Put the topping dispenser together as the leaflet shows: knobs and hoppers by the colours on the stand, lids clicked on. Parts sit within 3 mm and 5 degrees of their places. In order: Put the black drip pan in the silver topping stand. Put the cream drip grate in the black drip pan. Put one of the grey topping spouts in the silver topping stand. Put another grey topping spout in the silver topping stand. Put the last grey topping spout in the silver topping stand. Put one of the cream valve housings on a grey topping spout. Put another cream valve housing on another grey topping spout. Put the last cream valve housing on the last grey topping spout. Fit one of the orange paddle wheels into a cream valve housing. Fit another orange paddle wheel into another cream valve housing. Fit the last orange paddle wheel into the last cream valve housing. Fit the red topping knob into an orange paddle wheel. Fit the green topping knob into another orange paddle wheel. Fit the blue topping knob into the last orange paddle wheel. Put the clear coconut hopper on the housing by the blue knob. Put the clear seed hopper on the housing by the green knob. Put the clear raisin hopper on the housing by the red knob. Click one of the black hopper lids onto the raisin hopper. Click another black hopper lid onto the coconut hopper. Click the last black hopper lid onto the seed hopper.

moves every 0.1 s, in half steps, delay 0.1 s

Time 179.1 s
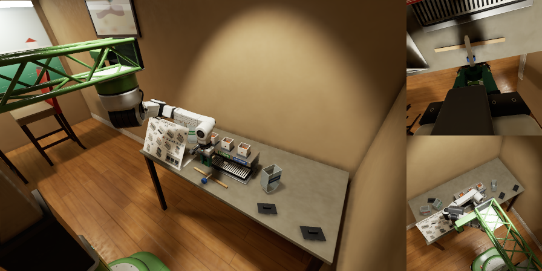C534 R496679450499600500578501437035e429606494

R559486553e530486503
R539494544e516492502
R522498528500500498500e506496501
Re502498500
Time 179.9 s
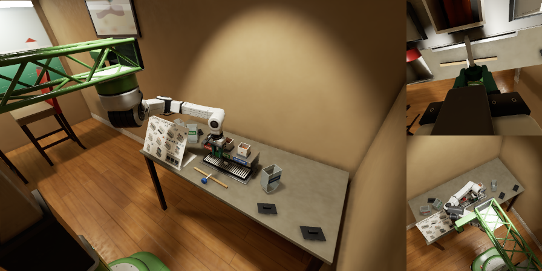C534 R508677461500600500579500438035e434604494

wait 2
R501500502
R503500505498500500500
R506498508
R506498510
R506498510
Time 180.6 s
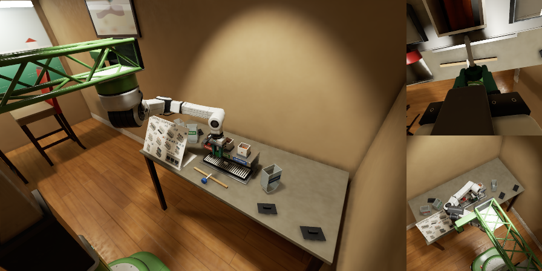C534 R509677462500600499579500438035e434604494

R508500510
R508500508
R506500508
R506498510
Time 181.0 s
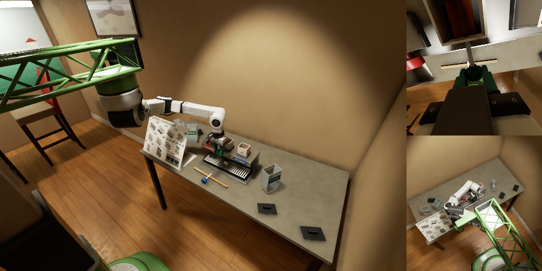C534 R511677464500600499579500438035e435604494

R506498510
R508500508
R508500508
R506500508
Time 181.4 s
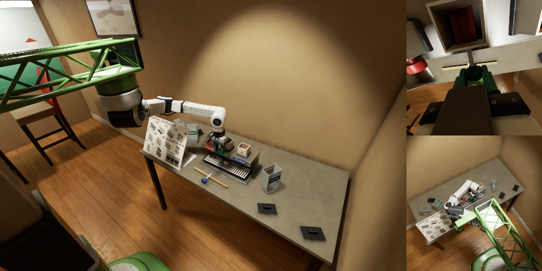C534 R512677466500600499579500438035e435604494

R506498510
R508498510
R508500510
R506500508
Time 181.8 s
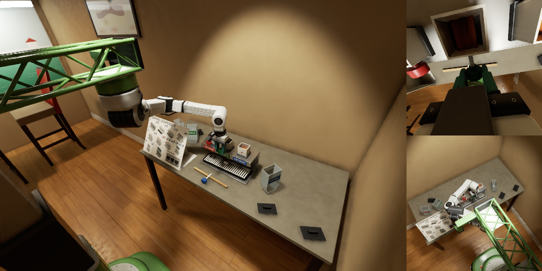C534 R513677468500600499579500438035e436603494

R506498508
R508498508
R508500510
R506500510
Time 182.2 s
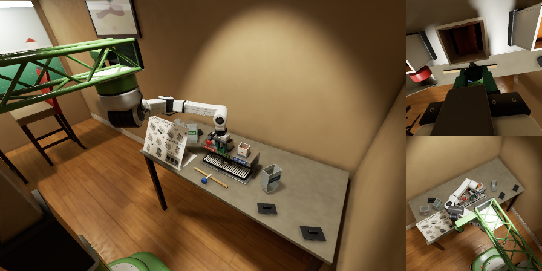C534 R515677470500600499579500438035e437603494

R506500508
R506498508
R506498508e506492501
R506498508
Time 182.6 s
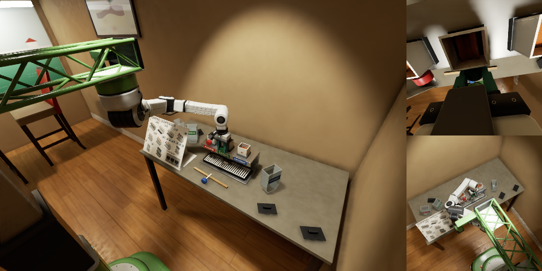C534 R517677472500600499579500438035e438603494

R506500508
R506500508
R504498507
hold
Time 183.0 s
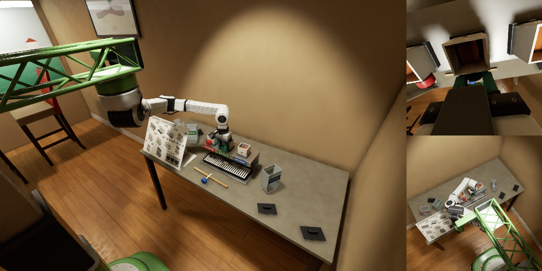C534 R518677474500600499579500438035e439602494

hold
R499500498
hold
hold
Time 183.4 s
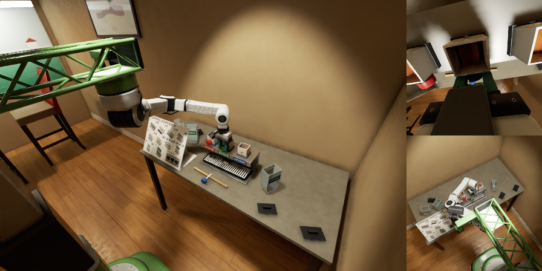C534 R518677474500600499579500438035e439602494

R500498500500500500521
hold
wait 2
R500500500
hold
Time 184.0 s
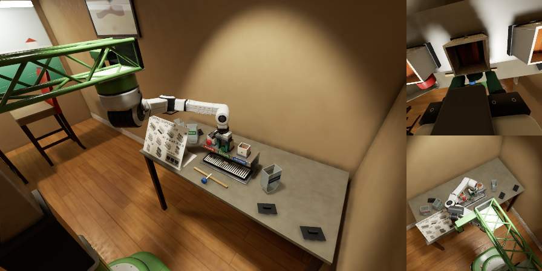C534 R518676474500600499579500438056e439602494

hold
R500482500
R500454498
R497428497e495460513
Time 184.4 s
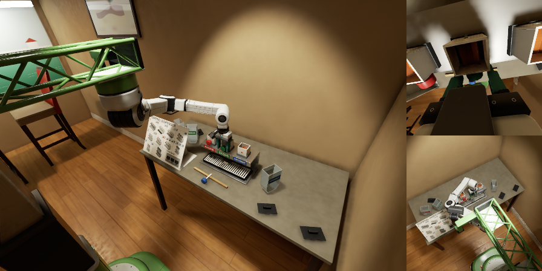C534 R518675474500600499579500438056e439602494

R489414493500502500500e492454515
R474452480e481476510
R452520460500502500500e467512502
R436570450
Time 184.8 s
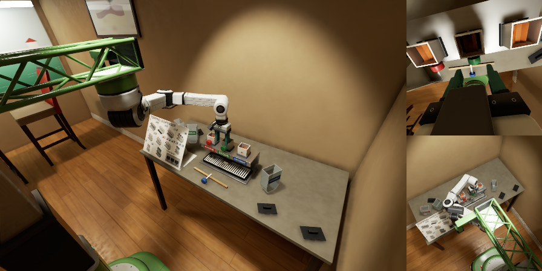C534 R514662471500600500578499438056e435596497

R432582447500502500500
R435584446
R435584446500502500500e460546485
R432582447500504500500e460542485
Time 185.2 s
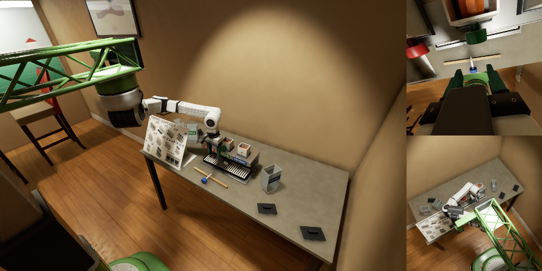C534 R500680460500600500577499437056e426607494

R432580447e461542483
R441578453500502502500
R453574462500502502500
R471564477
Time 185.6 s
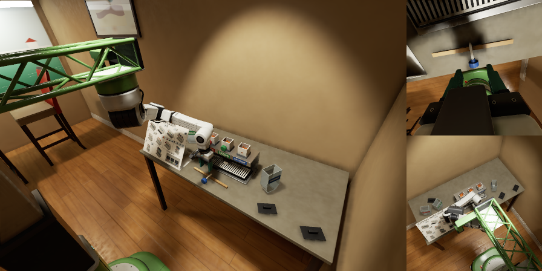C534 R487697449500600500576500435056e419616490

R484548488
R495528497
hold
hold
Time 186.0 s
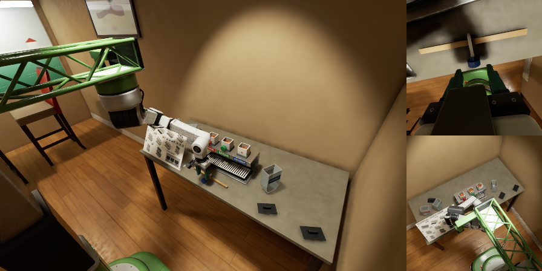C534 R484706447500600500576500435056e418619488

hold
hold
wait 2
R500518500500502500500
R500538500
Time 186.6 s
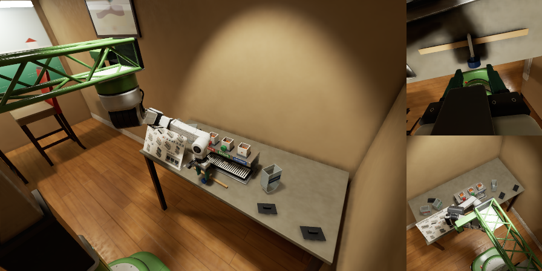C534 R484707447500600500575500434056e418620488

R500550500e509518490
R500548500
R500540500
R500528498
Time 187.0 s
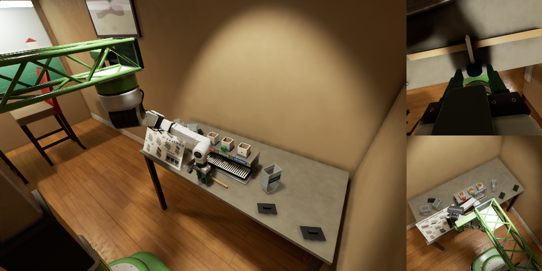C534 R484717447500600500575500434056e419624485

R500514498
hold
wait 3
R500498500502500500470
hold
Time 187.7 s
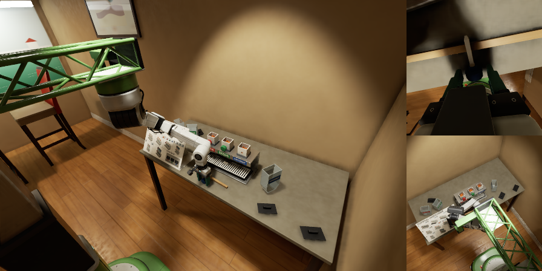C534 R484719447500600500575500434056e419625484

R500500500
hold
hold
hold
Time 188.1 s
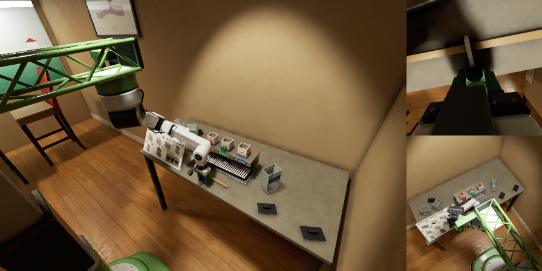C534 R484719447500600500575501434040e419625484

hold
hold
R500482500
R500452500
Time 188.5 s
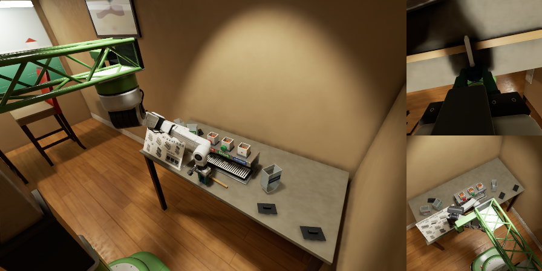C534 R484718447500600500575501434035e419624485

R504420499
R513394499498498500500e504454528
R535390498500496500500e527454527
R565402495e560468516
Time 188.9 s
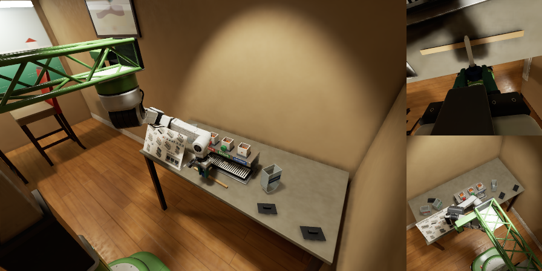C534 R488698447500600500576500435035e421616490

R593418491500498500500e585480506
R607432490e599482499
R611438489500496500500e605480492
R611440489e604476487
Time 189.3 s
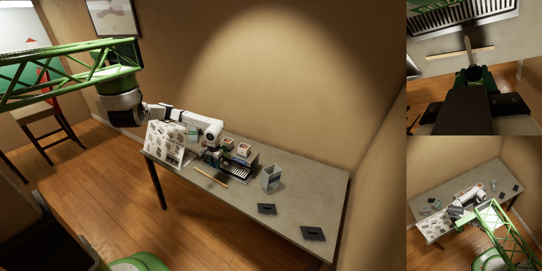C534 R506684445500600500577500436035e435613490

R607446490500498498500e596472484
R598456492500498498500
R575478495
R542510497500498498500
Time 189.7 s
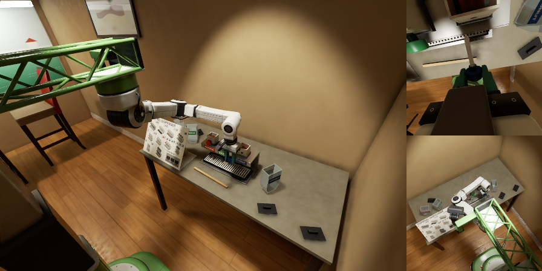C534 R528673444500600500578500438035e456607487

R515524499
hold
R500504500
hold
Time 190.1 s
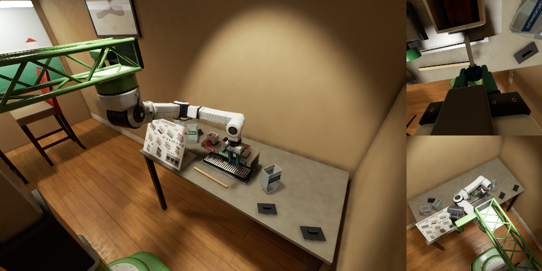C534 R531677443500600501579500438035e460609484

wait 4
R501498502
R503498507
R504498509498500501500
R506500510
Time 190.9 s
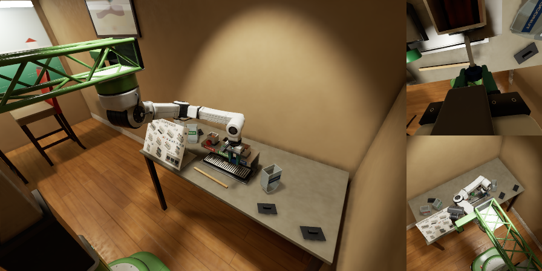C534 R531677444500600500579500438035e459609484

R508500508500500500500
R506500508
R506498510
R506498510
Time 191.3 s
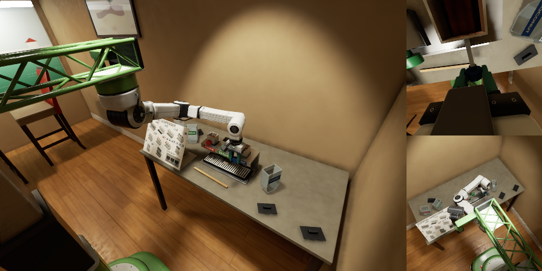C534 R533677446500600500579500438035e460609484

R508498508
R508500508
R506500510
R506498508
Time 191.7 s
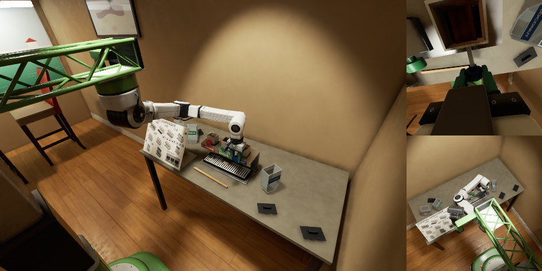C534 R534677448500600500579500438035e461608484

R506498508
R508500508
R508500510
R506498510
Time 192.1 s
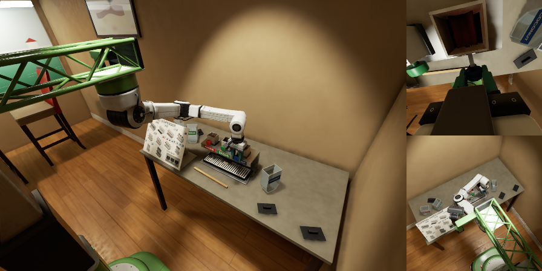C534 R536677450500600500579500438035e461608484

R506498510
R506500508
R508500508
R508498508e506490501
